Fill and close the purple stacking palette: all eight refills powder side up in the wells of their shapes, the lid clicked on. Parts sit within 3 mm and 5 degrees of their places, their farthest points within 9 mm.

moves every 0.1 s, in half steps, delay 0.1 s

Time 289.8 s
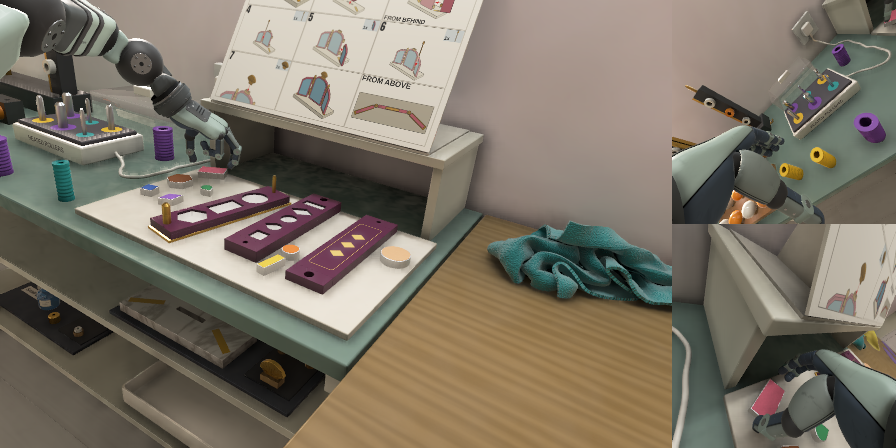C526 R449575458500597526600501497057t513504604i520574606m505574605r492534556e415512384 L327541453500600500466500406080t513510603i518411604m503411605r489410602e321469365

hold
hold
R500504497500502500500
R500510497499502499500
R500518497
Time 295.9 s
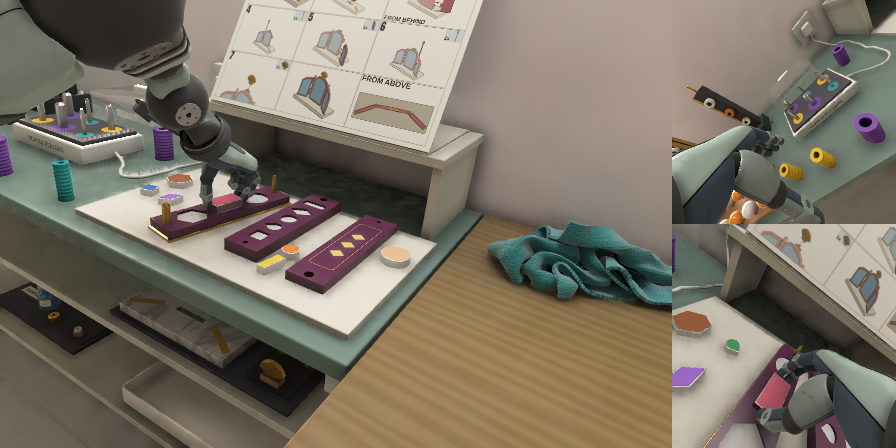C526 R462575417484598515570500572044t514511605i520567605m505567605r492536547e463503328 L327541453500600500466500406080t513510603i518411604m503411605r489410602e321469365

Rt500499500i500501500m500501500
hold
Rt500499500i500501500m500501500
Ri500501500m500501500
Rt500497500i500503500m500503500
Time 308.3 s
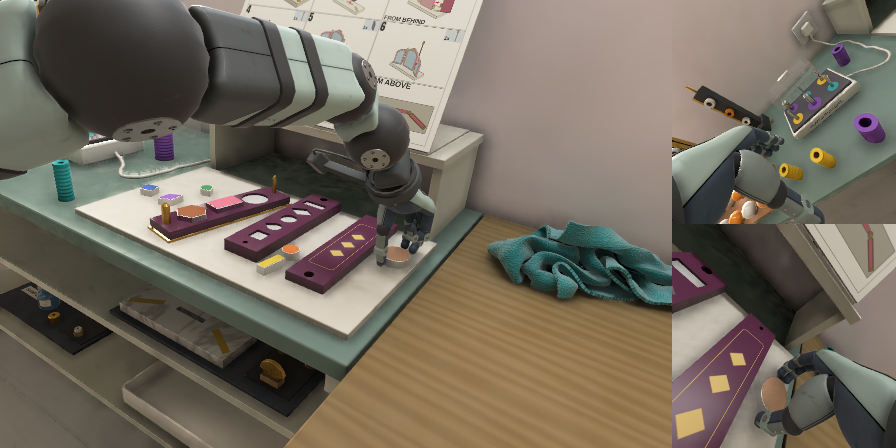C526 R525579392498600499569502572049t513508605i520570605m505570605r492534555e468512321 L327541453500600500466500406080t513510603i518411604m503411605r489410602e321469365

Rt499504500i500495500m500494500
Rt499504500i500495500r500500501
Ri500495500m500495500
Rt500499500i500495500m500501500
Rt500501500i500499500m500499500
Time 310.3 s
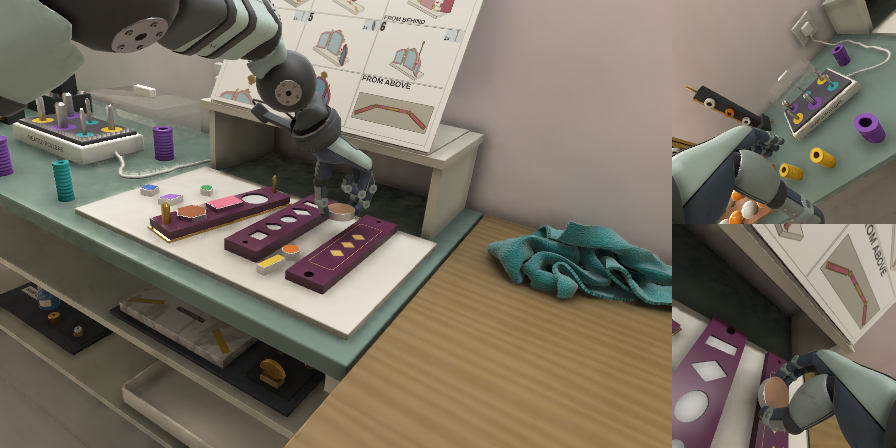C526 R503570407501600495589501546036t513515604i520563605m505564605r492535548e459500337 L327541453500600500466500406080t513510603i518411604m503411605r489410602e321469366

R407498559496538499500t501512498i499494499m500493499
R413500556496536499500e411498606
R419500551497534500500e399502598
R436504539497526500500e414512579
R453512528497518500500e437520556
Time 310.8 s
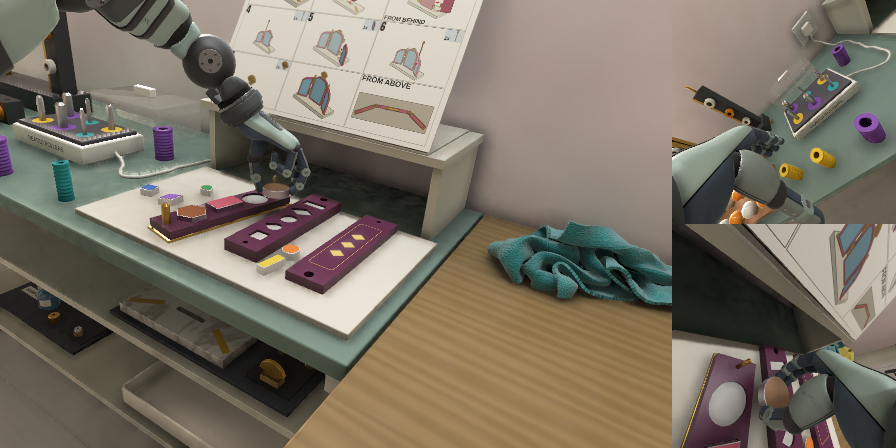C526 R479570423500600490599501511036t513515604i520563605m505564605r492536547e437498366 L327542453500600500466500406080t513510603i518411604m503410605r489410602e321469365

R474514514500512500500e464518535
R488510505e483510517
R497504500500500500500
hold
R500500497
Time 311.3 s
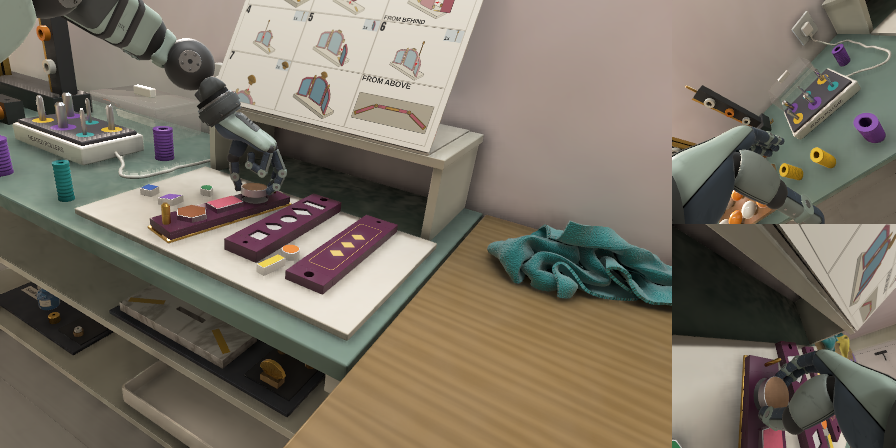C526 R472573427500599489600501502036t513515604i520563605m505564605r492536547e428501373 L327542453500600500466500406080t513510603i518411604m503411605r489410602e321469365

hold
hold
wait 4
R499500499499500499500
R499504501497500497500
R499506501
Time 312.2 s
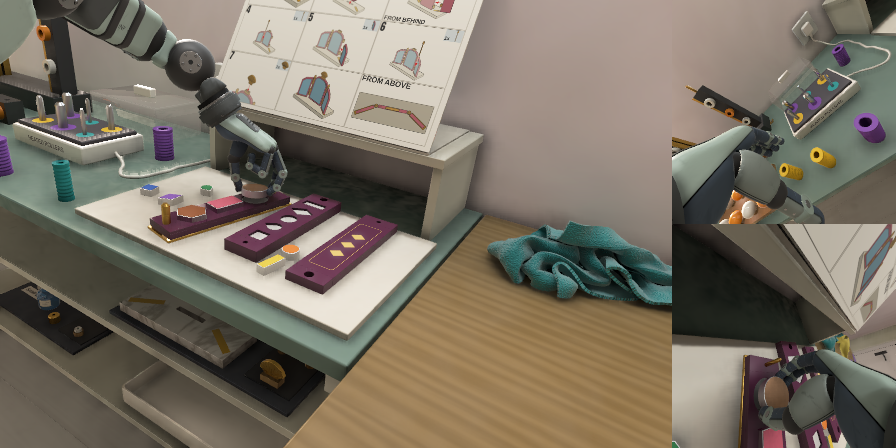C526 R472574427500599489600501502036t513515604i520563605m505564605r492536547e427501374 L327541453500600500466500406080t513510603i518411604m503411605r489410602e321469365

R499506499
R499504499
R499502501
R499500499510500501500t500512498i500494499
R500500494520500502500
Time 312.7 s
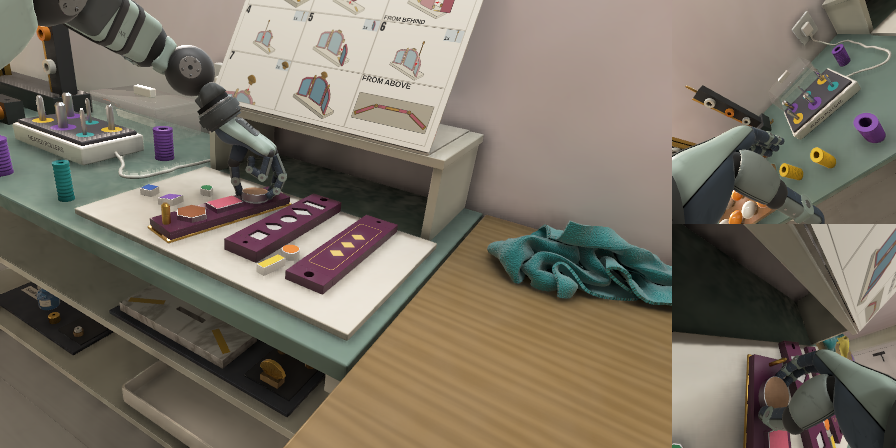C526 R472576428501599488600500502036t513515604i520563605m505564605r492536547e427503375 L327541453500600500466500406080t513510603i518411604m503411605r489410602e321469365

R500500494517500502500
hold
hold
hold
Rt501509499i499496500m500495499
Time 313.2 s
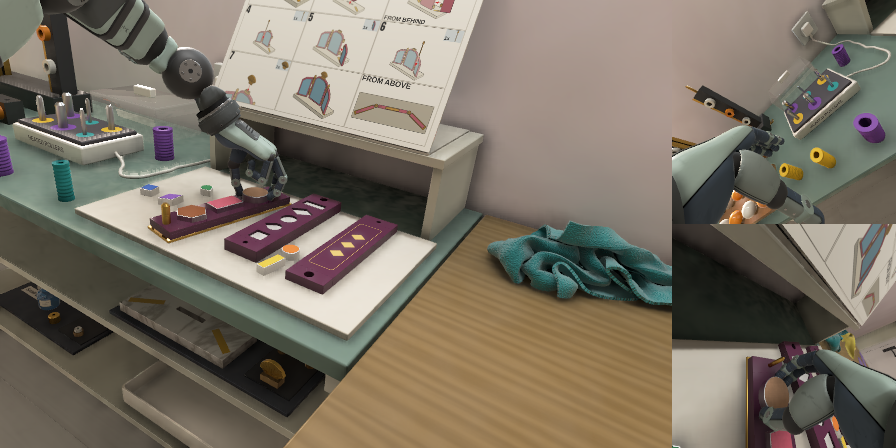C526 R472576428500600498600500502036t512515604i521563605m505564605r492536547e432499370 L327541453500600500466500406080t513510603i518411604m503411605r489410602e321469365

Rt500503500i500499500m500498500
Rt500499500i500501500m500501500
hold
Ri500501500m500501500
Rt500499500i500501500m500501500
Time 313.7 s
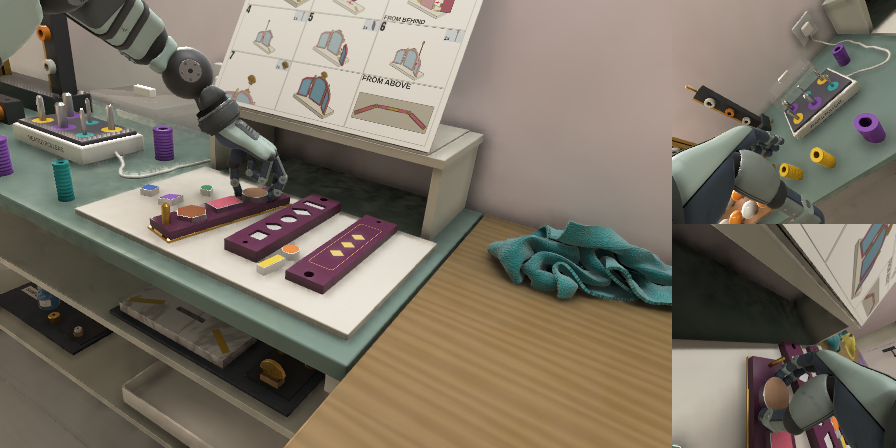C526 R472576428500600498600500502039t512513604i521564605m505565605r492536547e432499370 L327541453500600500466500406080t513510603i518411604m503411605r489410602e321469365

Rt500497500i500503500m500504500
R499498499t501495500i500506500m500506500r500499502
R499492499t501496500m500507500r500499504
R500486497500502500500t501498500m500504500r500500505
R504478490503506500500m500501500r500499505
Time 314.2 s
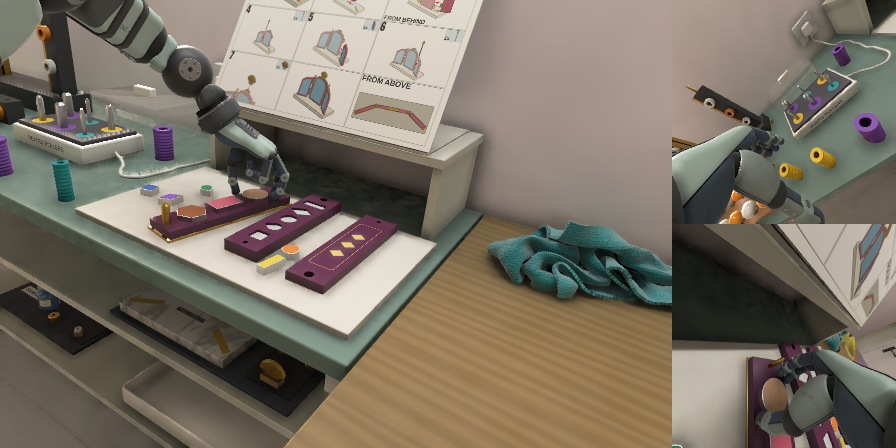C526 R472575428500600498600500502049t512509604i521569605m505571605r492535550e431499370 L327542453500600500466500406080t513510603i518411604m503410605r489410602e321469365

R512474481504514498500t500499500i499501500r500499504
R524480467506528500500t500495500i499505500m500503500r500499503e501492493
R534490456511540499500t500492500i500508500m500507500e505494491
R544496445514550499500t500492500i500508500m500508500e506494490
R546500439514552496500m500505500e507496493
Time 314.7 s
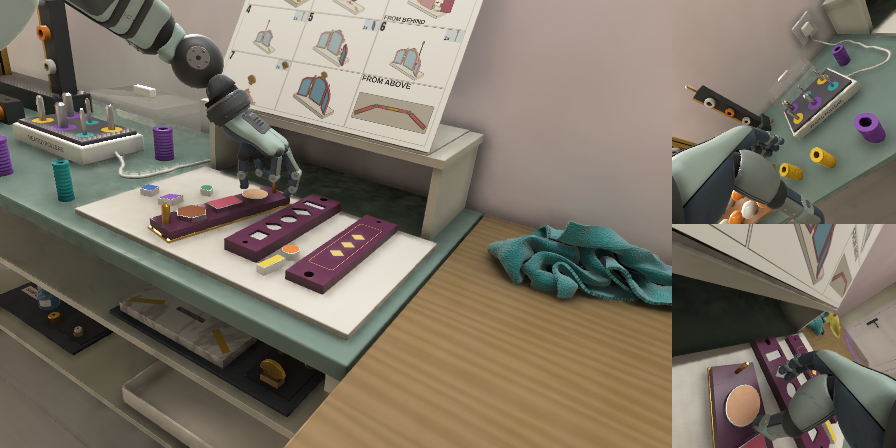C526 R479571420501600505597500476060t512503604i520576605m505576605r492534555e432496368 L327542453500600500466500406080t513510603i518411604m503411605r489410602e321469365

R538506448512544495500e507502498
R528512463508534497500i500501500e509510502
R516510479504520498500
R505506491501508499500
R498502496
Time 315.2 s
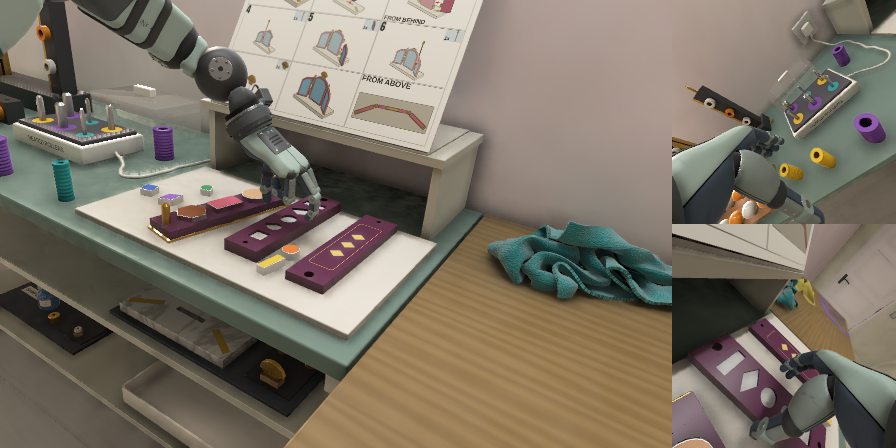C526 R487573410506599512585501447067t512499604i520579605m506579605r492534555e435496366 L327541453500600500466500406080t513510603i518411604m503411605r489410602e321469365

R497500497
hold
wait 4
R499496499
R499494499t500502500i500498500m500498500
R494488500500492500500t500506500i500495500m500495500
